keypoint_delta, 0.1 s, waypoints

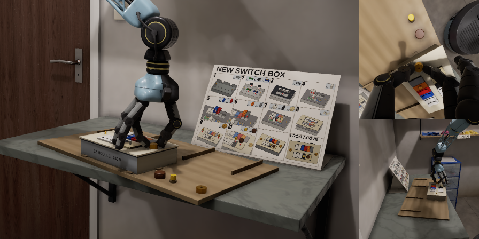R -56 284 1108, -3 100 0, -96 -3 -27, 17, tips 0 -22 176, 30 94 176, 0 19 178, -30 95 176. Camera 374, 1 20 98, 100 -4 0

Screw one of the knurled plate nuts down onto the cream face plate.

R499498499505500503496500500t500499500i500500500m500501500r500501500
